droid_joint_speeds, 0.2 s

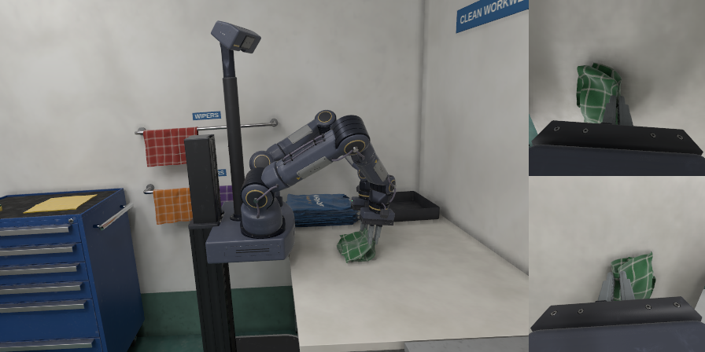R joints 9 55 26 97 -46 52 -45, 459 -101 879, -12 8 -99, -99 -2 12, 10. L joints 1 60 26 92 -46 53 -38, 460 31 879, -12 -8 -99, 99 0 -12, 3. Torso joints 578. Base. Camera 119 -1312 1420, -3 97 -22, 100 2 -7

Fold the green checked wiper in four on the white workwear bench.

[0.05, 0.40, 0.02, -0.60, 0.16, 0.34, -0.33, 0.95, 0.09, 0.38, 0.04, -0.60, 0.17, 0.34, -0.38, 1.00, 0.000, 0.000, 0.000, 0.00]
